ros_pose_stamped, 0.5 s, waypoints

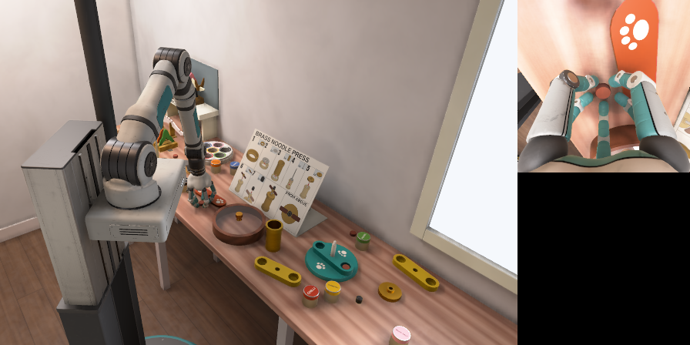R 167 474 17, 5 5 -100, 92 -38 3, 37, tips 0 -26 147, 25 -8 147, 16 22 146, -16 22 147, -25 -8 147. Base. Camera 393 -891 1004, 1 85 -52, 100 1 4
pose: {position: {x: 0.1674, y: 0.4735, z: 0.0169}, orientation: {x: -0.830, y: -0.557, z: -0.034, w: 0.005}}
gripper: {position: 0.0372}
thumb: {thumb_x: 0.0000, thumb_y: -0.0264, thumb_z: 0.1469}
index: {index_x: 0.0250, index_y: -0.0081, index_z: 0.1468}
middle: {middle_x: 0.0158, middle_y: 0.0217, middle_z: 0.1465}
ring: {ring_x: -0.0157, ring_y: 0.0215, ring_z: 0.1466}
little: {little_x: -0.0250, little_y: -0.0081, little_z: 0.1467}
base: {forward: 0.0000, left: 0.0000, turn_left: 0.000}

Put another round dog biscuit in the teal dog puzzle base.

pose: {position: {x: 0.1675, y: 0.4737, z: 0.0172}, orientation: {x: -0.830, y: -0.557, z: -0.035, w: 0.006}}
gripper: {position: 0.0227}
thumb: {thumb_x: 0.0000, thumb_y: -0.0175, thumb_z: 0.1469}
index: {index_x: 0.0171, index_y: -0.0051, index_z: 0.1469}
middle: {middle_x: 0.0118, middle_y: 0.0162, middle_z: 0.1465}
ring: {ring_x: -0.0113, ring_y: 0.0157, ring_z: 0.1467}
little: {little_x: -0.0170, little_y: -0.0051, little_z: 0.1469}
